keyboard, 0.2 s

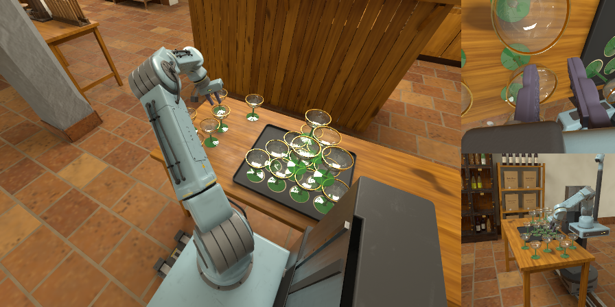R -80 528 748, 38 92 -6, 91 -39 -13, 27. Base. Camera 706, 0 76 64, 100 0 0

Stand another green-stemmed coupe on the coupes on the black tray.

> a21 f16 w25
